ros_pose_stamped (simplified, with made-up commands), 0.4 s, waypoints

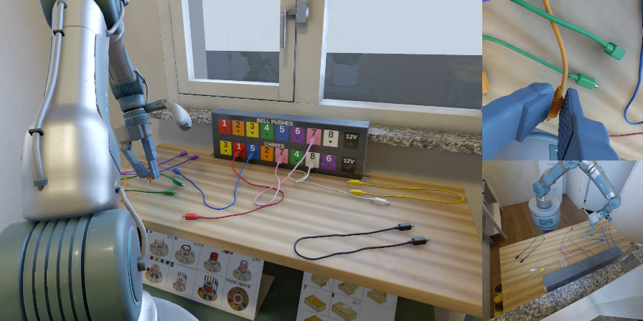R 400 415 61, -8 -35 -93, 65 -73 22, 11. Base. Camera -60 -317 460, 68 61 -40, 66 -75 -3
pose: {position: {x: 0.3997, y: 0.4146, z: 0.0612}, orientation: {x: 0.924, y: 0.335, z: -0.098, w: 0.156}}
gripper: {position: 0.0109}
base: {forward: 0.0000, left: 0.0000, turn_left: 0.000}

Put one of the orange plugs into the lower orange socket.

pose: {position: {x: 0.4551, y: 0.3867, z: 0.0700}, orientation: {x: 0.978, y: 0.097, z: -0.137, w: 0.121}}
gripper: {position: 0.0057}
base: {forward: -0.0001, left: -0.0001, turn_left: 0.000}
